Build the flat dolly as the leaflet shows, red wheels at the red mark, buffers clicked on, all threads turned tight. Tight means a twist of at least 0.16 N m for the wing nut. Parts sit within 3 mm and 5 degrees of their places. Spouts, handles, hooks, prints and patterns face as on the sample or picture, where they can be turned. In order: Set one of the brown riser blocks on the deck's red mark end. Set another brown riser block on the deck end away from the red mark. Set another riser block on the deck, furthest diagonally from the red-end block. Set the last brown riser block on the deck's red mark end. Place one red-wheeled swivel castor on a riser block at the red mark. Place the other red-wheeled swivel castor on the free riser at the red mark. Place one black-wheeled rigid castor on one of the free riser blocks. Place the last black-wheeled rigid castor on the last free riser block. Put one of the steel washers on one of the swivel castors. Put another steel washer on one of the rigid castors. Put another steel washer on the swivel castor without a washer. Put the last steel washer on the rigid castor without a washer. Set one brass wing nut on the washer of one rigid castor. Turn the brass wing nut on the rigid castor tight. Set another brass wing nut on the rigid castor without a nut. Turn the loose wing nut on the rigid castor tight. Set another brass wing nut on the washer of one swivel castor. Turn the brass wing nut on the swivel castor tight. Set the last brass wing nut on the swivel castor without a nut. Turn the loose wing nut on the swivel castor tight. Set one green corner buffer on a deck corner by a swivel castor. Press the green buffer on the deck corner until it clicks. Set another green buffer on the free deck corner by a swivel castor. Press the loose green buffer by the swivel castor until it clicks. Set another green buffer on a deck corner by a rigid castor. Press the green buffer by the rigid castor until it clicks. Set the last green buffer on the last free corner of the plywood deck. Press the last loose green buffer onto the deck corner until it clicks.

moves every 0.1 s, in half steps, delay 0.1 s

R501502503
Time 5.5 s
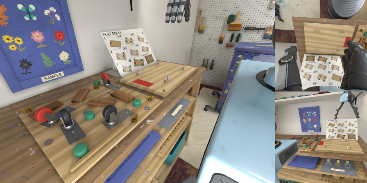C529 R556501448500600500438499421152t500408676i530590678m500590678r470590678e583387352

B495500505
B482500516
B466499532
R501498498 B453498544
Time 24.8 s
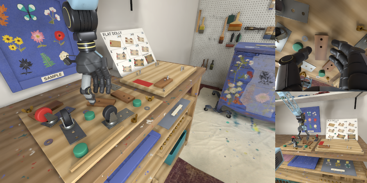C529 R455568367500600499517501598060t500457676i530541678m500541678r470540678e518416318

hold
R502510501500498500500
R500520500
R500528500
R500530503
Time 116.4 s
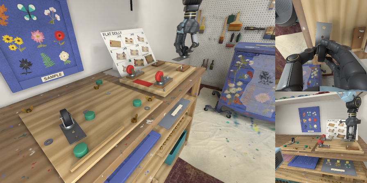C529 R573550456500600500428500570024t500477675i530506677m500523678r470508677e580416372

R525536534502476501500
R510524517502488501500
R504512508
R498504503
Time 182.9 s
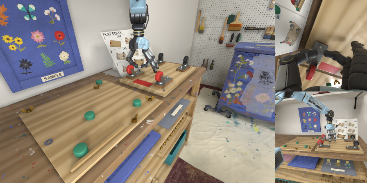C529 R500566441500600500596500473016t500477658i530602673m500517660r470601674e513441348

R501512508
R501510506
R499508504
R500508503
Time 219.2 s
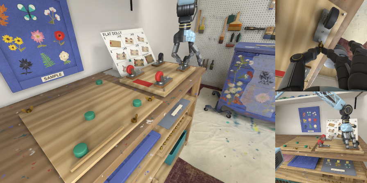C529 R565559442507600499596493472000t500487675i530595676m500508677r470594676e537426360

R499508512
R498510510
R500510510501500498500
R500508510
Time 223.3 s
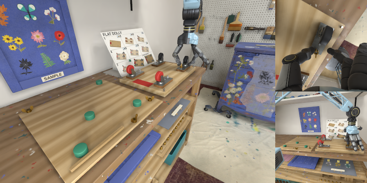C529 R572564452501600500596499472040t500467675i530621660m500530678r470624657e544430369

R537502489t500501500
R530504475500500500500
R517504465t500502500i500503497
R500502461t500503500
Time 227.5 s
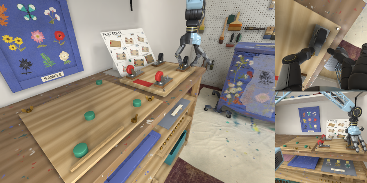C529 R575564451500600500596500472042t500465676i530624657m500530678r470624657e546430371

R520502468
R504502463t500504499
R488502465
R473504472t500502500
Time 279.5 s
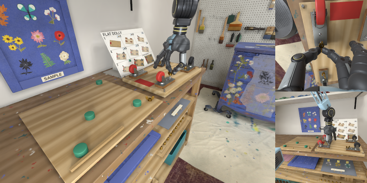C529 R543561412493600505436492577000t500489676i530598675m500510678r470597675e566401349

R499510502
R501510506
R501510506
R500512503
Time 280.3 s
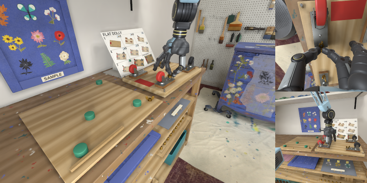C529 R543564412493600505436492577000t500489676i530598675m500510678r470597675e565403351

Rt500505498i500499501
hold
Rt500506498m500490496
Rt500504498m500492497r500499500
Rt500501499m500498499r500499500
Rt500499500i500501499m500501500r500501500
Rr500501500
Rt500499500m500501500
Rt500498500m500501500
Rt500496500m500503500
Rt500492500i500510495m500507500r500510494
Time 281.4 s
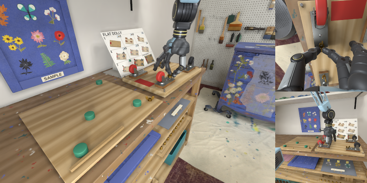C529 R543564412493600505436492577003t500487676i530598675m500513678r470597675e566403351

Rt500490500i500515491m500509500r500517490
Rt500488500i500516490m500511500r500519488
Rt500488500i500515489m500511500r500516489
Rt500489500i500511492m500510500r500512491
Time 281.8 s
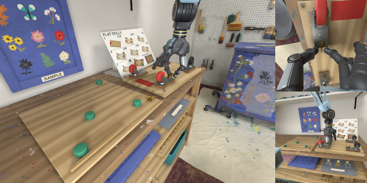C529 R543564412493600505436492577020t500478676i530610668m500521678r470611667e566403351

R500504503t500493500i500508494r500508493
Ri500505496r500505496
Ri500504497
hold
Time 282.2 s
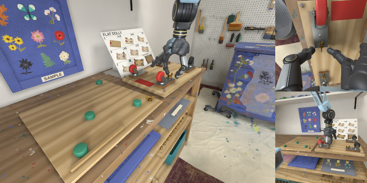C529 R543564412493600505436492577039t500468676i530621659m500530678r470623658e566403351

R498504503498500496500
R490504510494500491500
R481504516492500487500
R477500518492500490500
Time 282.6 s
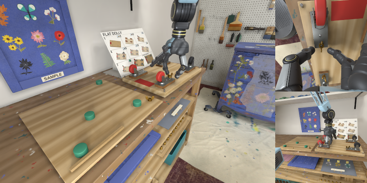C529 R542564413496600503436495577040t500468676i530624657m500531678r470625657e563404351

R477494508
R480494491
R477500477
R468504483
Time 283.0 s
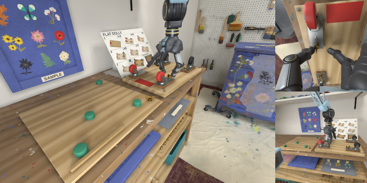C529 R538563414500600500436500577040t500468676i530624657m500531678r470625657e557406350

R461502500
R462504520
R472504534
R486504541
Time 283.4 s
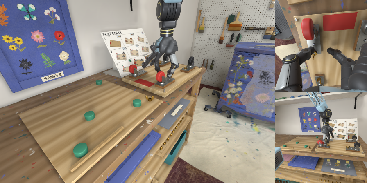C529 R531563412500600500436500577042t500466676i530624657m500531678r470625657e554406349

R500504546
R517502541t500503499
R533504533
R542504517
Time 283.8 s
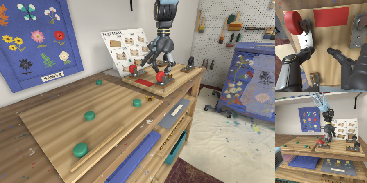C529 R530563420500600500436500577041t500466676i530624657m500531678r470625657e553410353

R543504501
R540504484
R531504473t500498501
R516506463t500497501
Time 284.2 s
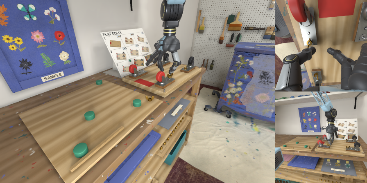C529 R538563421500600500436500577037t500470675i530624657m500531678r470625657e557408354

R499504460t500496501
R481504465t500496501
R468504473t500496501
R459504489t500497501
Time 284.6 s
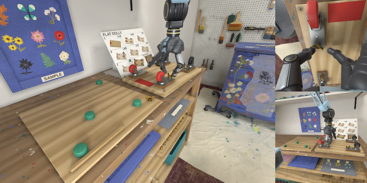C529 R539563413500600500436499577039t500468676i530624657m500531678r470625657e558405350

R458504505
R462504522
R472504534
R486504541t500502499
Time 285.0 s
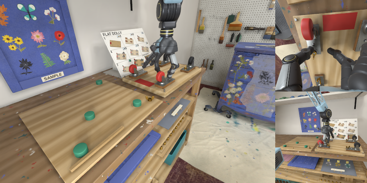C529 R531564412500600500436500577044t500464677i530624657m500531678r470625657e554407349

R501502544t500504499
R519502543
R533504533t500505499
R542504517
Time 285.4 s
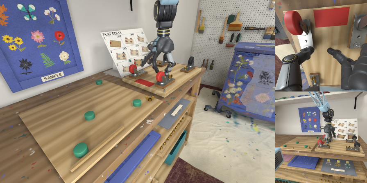C529 R530564420500600500436500577042t500465676i530624657m500531678r470625657e553410353

R545504502
R540504484
R531506473
R515506461t500497501
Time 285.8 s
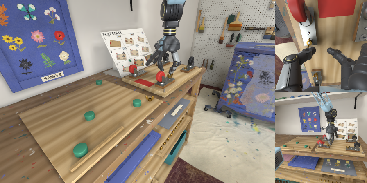C529 R538563421500600500436500577037t500471675i530624657m500531678r470625657e558408354

R500504461t500496501
R484504467t500495501
R479504478
Rt500496501
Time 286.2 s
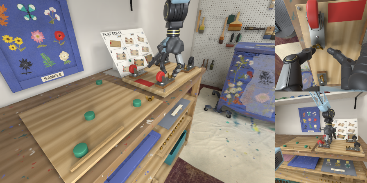C529 R539564413500600500436499577039t500469676i530624657m500531678r470625657e558406351

R495502504t500498500
hold
hold
Rt500501500
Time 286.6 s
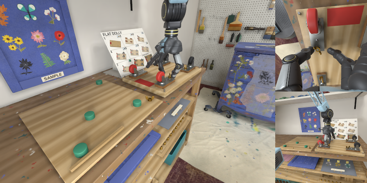C529 R537564412500600500436500577043t500465676i530624657m500531678r470625657e557405350

hold
Rt500502500
hold
Rt500503500
R498504503
Rt500503499
hold
Rt500503499
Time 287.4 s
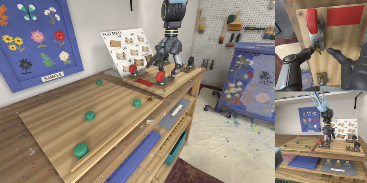C529 R537564412500600500436500577042t500466676i530624657m500531678r470625657e557406350

hold
R494504501t500503499
R484504499
R470504501t500503499
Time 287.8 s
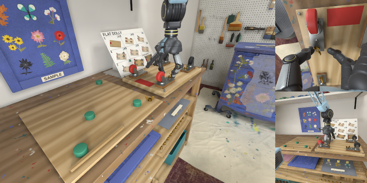C529 R537564412500600500436500577041t500466676i530624657m500531678r470625657e557406350

R460502509e461486448
R463502521t500503500
R474504533
R492504543
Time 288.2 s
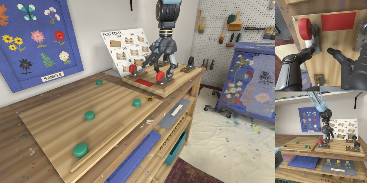C529 R530564413500600500436500577041t500467676i530624657m500531678r470625657e553407349

R506504543
R521504537
R532504527
R540504513
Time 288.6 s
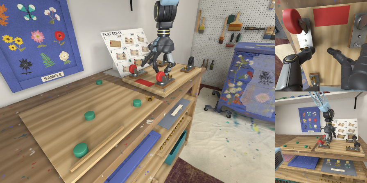C529 R531564420500600500436500577039t500469676i530624657m500531678r470625657e553410353

R541504497t500499500
R536504484
R527504472t500496501
R512506462t500495501
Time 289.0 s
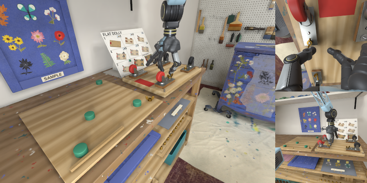C529 R538564421500600500436500577036t500472675i530624657m500531678r470625657e557409354

R498504462t500494501
R482504466t500494501
R470504474
R459504489t500497500
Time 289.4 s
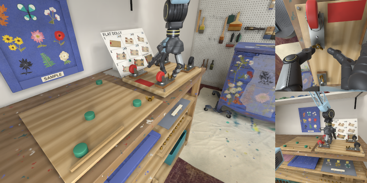C529 R539564413500600500436500577040t500468676i530624657m500531678r470625657e558406351

R458502505
R462504520
R471504531t500502500
R485504539t500504500
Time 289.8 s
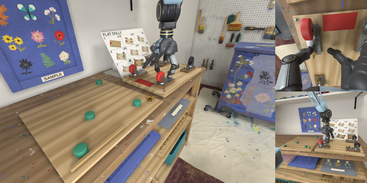C529 R531564412500600500436500577045t500463676i530624657m500531678r470625657e554407349

R498502545t500505499
R515504542t500506499
R528504534
R538502522t500504499
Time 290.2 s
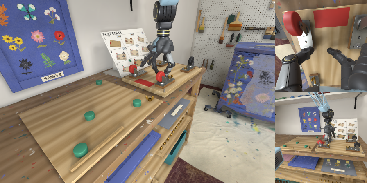C529 R530564420500600500436500577042t500465676i530624657m500531678r470625657e553410353

R543504508
R541504490
R533504477
R521504466t500497501
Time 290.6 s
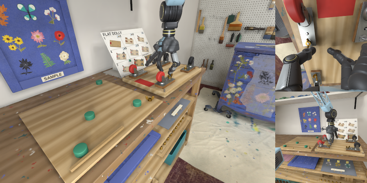C529 R537564421500600500436500577037t500471675i530624657m500531678r470625657e557409355

R506506463
R492504465t500495502
R481504472t500495502
R479504485500492500500
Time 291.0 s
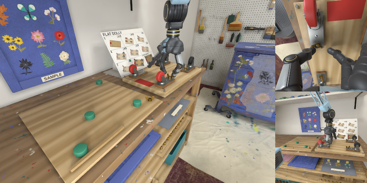C529 R539564413500600500436500577039t500469676i530624657m500531678r470625657e558406351

R485504494500480500500t500497501
R494502501500480500500t500498500
Rt500499500
Rt500501499
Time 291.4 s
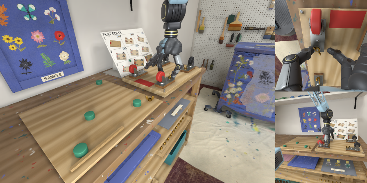C529 R537564412500600501429499570042t500466677i530624657m500531678r470625657e558405350

R500504503498500499500t500502499
hold
Rm500499500
Rm500495500
